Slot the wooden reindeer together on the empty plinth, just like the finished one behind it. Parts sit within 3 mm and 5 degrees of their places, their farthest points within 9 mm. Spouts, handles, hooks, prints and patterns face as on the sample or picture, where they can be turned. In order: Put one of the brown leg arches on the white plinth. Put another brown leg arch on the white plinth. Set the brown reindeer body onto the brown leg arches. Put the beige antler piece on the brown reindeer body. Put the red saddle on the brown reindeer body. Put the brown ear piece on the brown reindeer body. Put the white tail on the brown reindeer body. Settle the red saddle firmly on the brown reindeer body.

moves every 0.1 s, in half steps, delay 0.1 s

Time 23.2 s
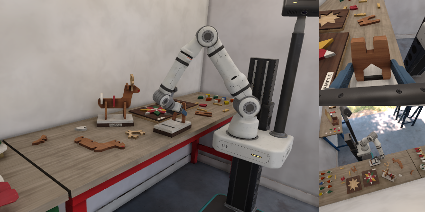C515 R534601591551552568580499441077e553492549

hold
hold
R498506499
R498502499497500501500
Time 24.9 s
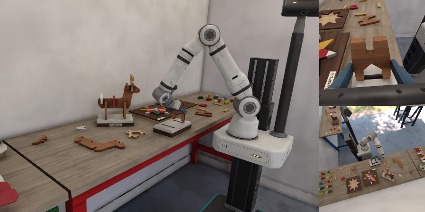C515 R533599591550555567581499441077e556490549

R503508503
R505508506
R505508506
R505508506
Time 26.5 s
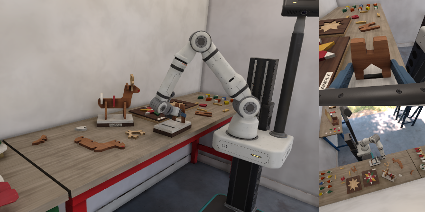C515 R533604590555540573580499440077e545498547

R500518500500500500500
R500514500
R500516500
hold
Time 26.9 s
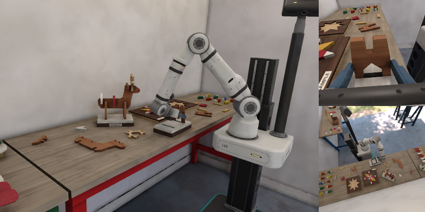C515 R533606590555538574580500440078e543500546

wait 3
R500508500
hold
R500506500
R500504500
R500502500497500501516
hold
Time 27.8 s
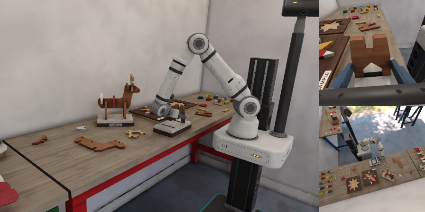C515 R533606590555539574580500440078e543500547

hold
hold
R498500499
R494496492
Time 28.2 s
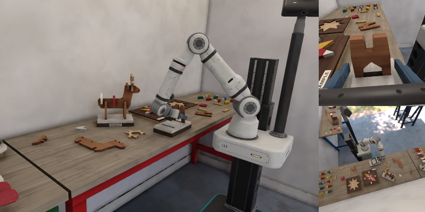C515 R533606590555540573580499440094e543500547

R488492484
R479484472498500499500
R473478466
R469472465492498498500
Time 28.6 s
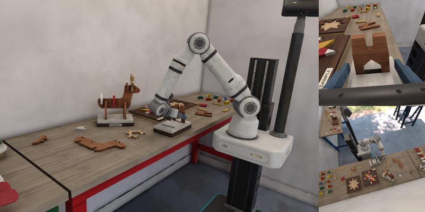C515 R530604586555540573580499440094e544499544

R472468470485494493500
R478466483476490490500
R485466495470488488500
R488466505466488489500
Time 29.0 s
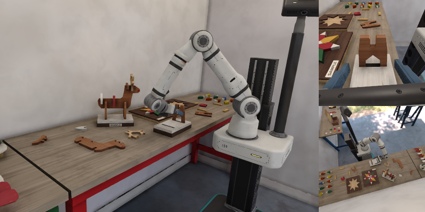C515 R525598581554546571583488445094e549495543

R491468508466486489500
R494470511466484489500
R496472511466484489500
R499476516466484489500
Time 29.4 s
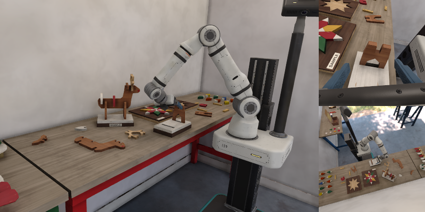C515 R523591583551558563586470459094e558488546

R500480519468482490500
R503484522468482490500
R505488525468482490500
R505490529467482492500
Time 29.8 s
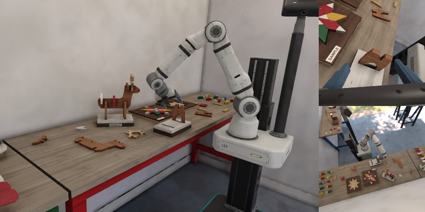C515 R523588587548569554587456478094e564484550

R509492532467482492503
R512496535467480492500
R515500540465480491500
R517502545466480494500
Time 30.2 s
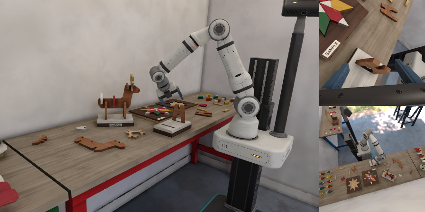C515 R525586593546577544586448501097e570482555

R520504550466480494500
R523508553466480494500
R527510559466480494500
R533514563468478494500
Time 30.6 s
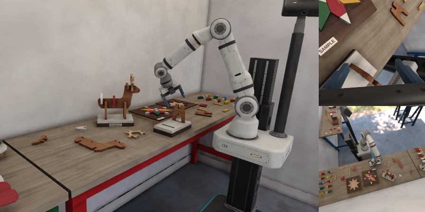C515 R529588603545584530582448524097e573481561

R537516568468478494500
R542518572469478492500
R547520576469478492500
R553524578469476492500
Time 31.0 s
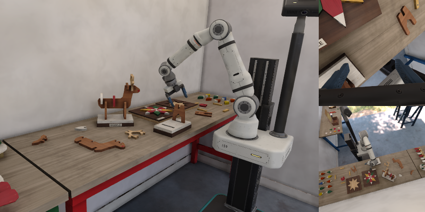C515 R537591617545588518574452547097e574483570

R557524579471476493500
R559524579471476493500
R563526579471476493500
R566528577471474493500
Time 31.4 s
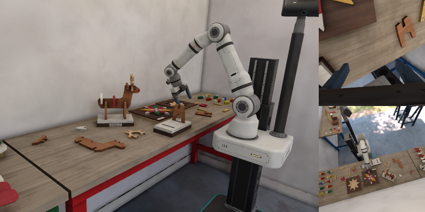C515 R548596633547588506563462568097e575487582

R568528576470474495500
R571528575471474499500
R573532574472474502500
R574534572473472504500
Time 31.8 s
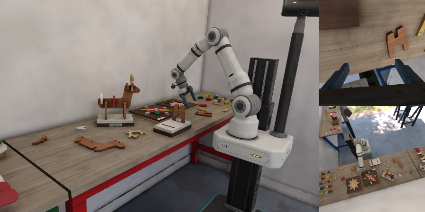C515 R562602648548587496549477584097e578492595

R575534568475472507500
R574532559479474508500
R568528551482476509500
R549520537487482507500
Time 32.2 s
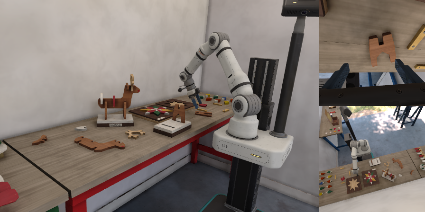C515 R577609661545589490533494594097e584496605

R532514525491488503500
R513506512
R505502504499498502500
hold
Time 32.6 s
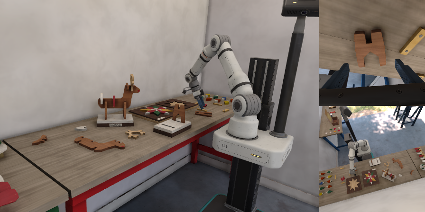C515 R583611666544589488526500597097e586498608

hold
hold
R503508497
R506518494501500498500
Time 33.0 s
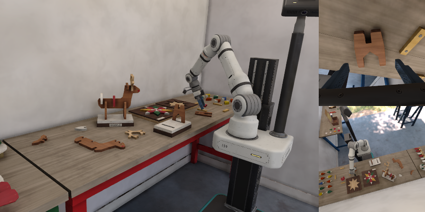C515 R583611666543589488526500597097e586498608

R511534493
R511544493501498498500
R510546495
R505538497
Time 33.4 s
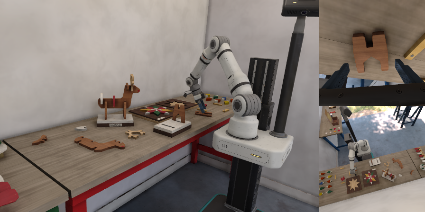C515 R586619664544589489525500597097e585500610

R503526499
R500516500
hold
hold
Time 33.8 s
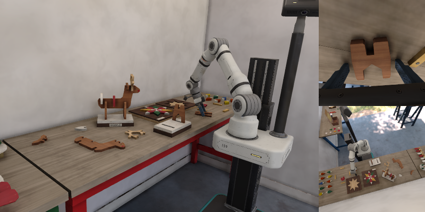C515 R586623664544589489525500597097e584502612

hold
R500502500500500500460
R500502500500500500460
R500502500500502500460
R500502500500502500460
R500500500500500500460
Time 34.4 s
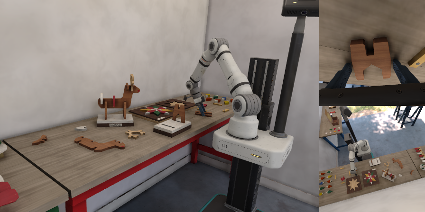C515 R586623664544589488525500597078e584503612

R501502498500500500460
R501502498500500500490
R500502500500500500490
R500500500500500500490
R500496500
R500486500
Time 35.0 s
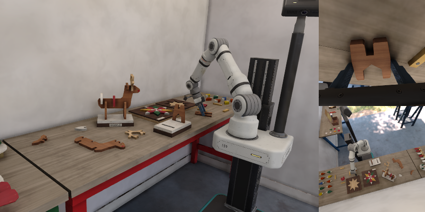C515 R586623664544589488525500597077e584502612

R500472500
R498462499
R498456499
R500458500
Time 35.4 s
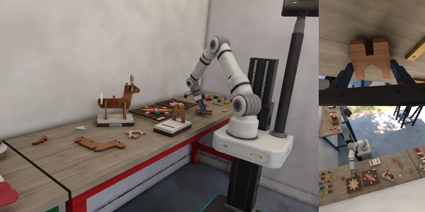C515 R586616664544589488525500597077e586499609

R500468500
R500482500
R500492500
hold
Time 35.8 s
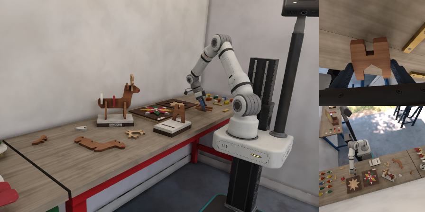C515 R586612664544589488525500597077e587497607

hold
hold
R493494489503504499500
R486484479505508497500
R475470461510514495500
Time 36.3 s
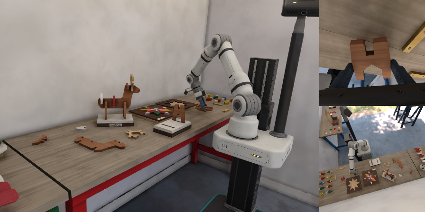C515 R585611663545589488527499596077e586496605

R467460445513520492500
R457448430518526489500
R454442420520530490500
R453440416522530490500
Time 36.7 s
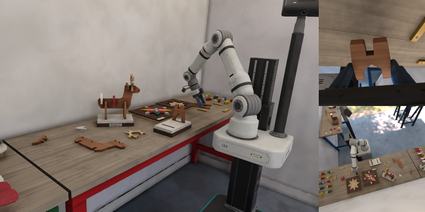C515 R578603652548587491540487591077e584489594

R453442416523530493500
R453442416525528493500
R454442414527528496500
R454444414528526498500
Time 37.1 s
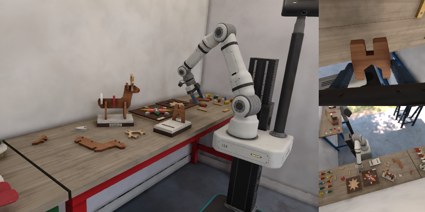C515 R569591635552585496556470577077e585482579

R452446413529526501500
R452450413530524503500
R454454414530524503500
R455458417530524505500
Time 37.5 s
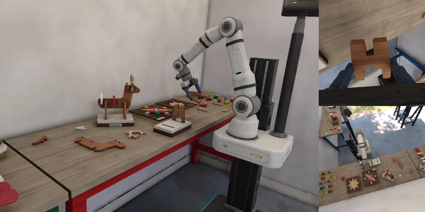C515 R559580618551586506568456559077e589477564

R454464420531524508500
R455470423531522508500
R457476423531522510500
R458482428529522509500
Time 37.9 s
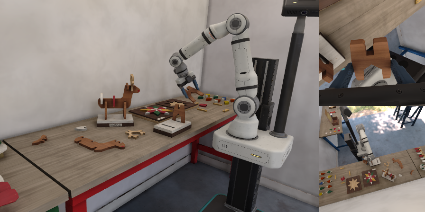C515 R550573602549585517577448536077e593474555

R460488433529524509500
R461496439531524510500
R461502446531524510500
R461508450531524510500
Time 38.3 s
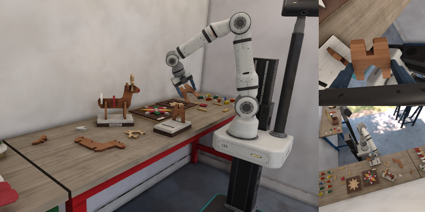C515 R541572587547583529585449509077e591474551

R462512454529524507500
R463518459531522508500
R463522463531522510500
R464528468531522510500
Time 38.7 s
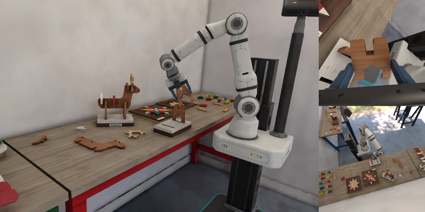C515 R535574580548579538587453488077e583477549

R465532472531520510500
R464536474532520510500
R465538476532520512500
R467542479532518512500
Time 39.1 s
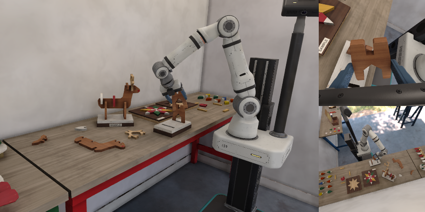C515 R528581574549573548587464466077e571481546

R466546481531518514500
R466548481533516515500
R470550482533516517500
R473548485531514516500
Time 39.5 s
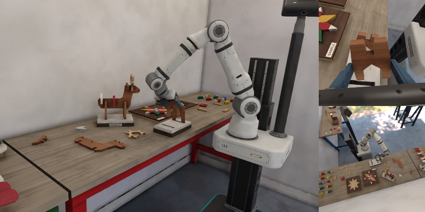C515 R521590570549566557584482449077e558488541

R477544486525512514500
R482534490518508510500
R489522494513504506500
R494510498
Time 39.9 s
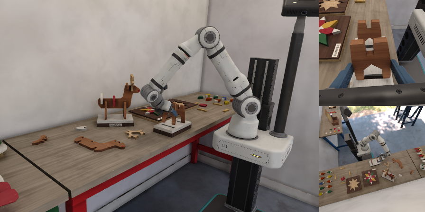C515 R517598568548560564581498441077e550494538

hold
R500500500
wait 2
R501500503500502500500
R503502505
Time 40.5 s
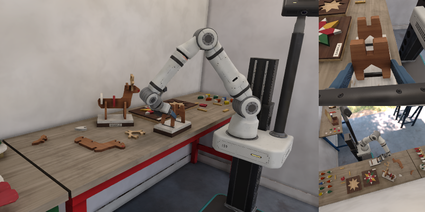C515 R516599567548559565581500441077e550494538

R504504508
R505506506
R505506506
R503506505
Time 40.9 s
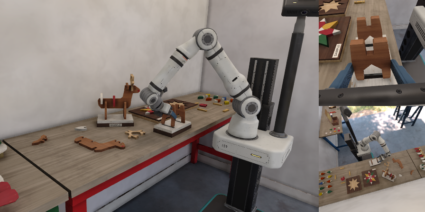C515 R517600569548559565580500441077e550495538

R503506505
R503506503502500501500
R500506500508500496500
R497504497511500491500
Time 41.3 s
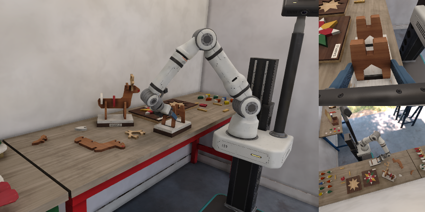C515 R518601570548559565580500440077e548496538

R495504494509500492500
R499502497
hold
R502502501500500500500
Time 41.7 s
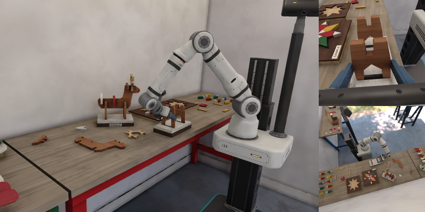C515 R517602569550554568580500441077e546498537

hold
R500502500503500497500
R499506497508500494500
R497512495511500493500
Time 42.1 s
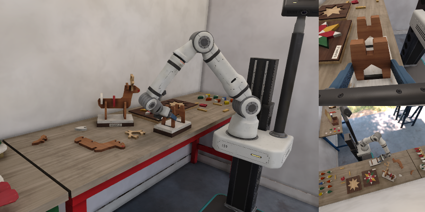C515 R517602569551552569580500441077e545499536

R497516495509500492500
R499518497506500495500
R500518500
R500516500
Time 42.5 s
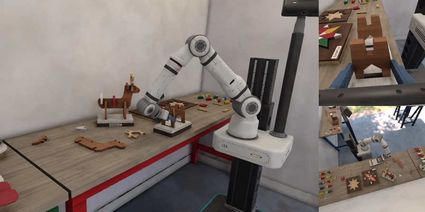C515 R516605568553546572580500441077e541503535

R502514501
hold
hold
hold
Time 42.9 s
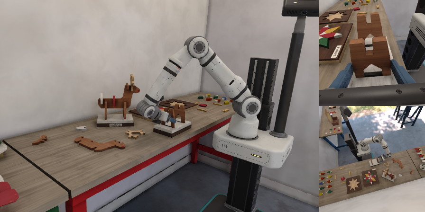C515 R516605568553545572581501441077e540504534

R502510501
R502508501
R502506501
R502504501
R502502501
R502500501498502499516
hold
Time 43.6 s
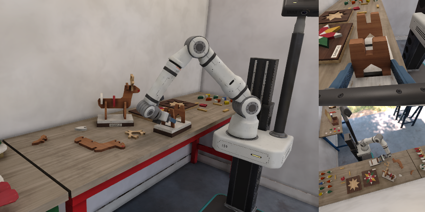C515 R516605568552545572581501441077e540504534

R500500500
hold
R499500497
R496496492
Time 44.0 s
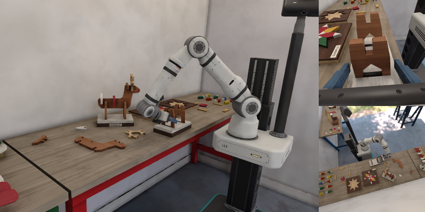C515 R516606568553545571580500440093e540504534

R490490484
R481482473497500501500
R474480464
R470482461491502503500
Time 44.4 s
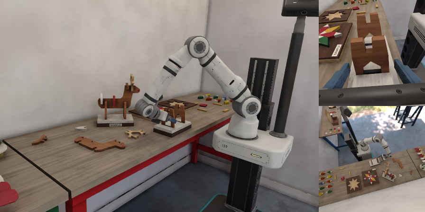C515 R514603564553546571580500440093e541504532

R474490464485504508497
R477498474475508511500
R481506481470508514500
R482512484467508517500
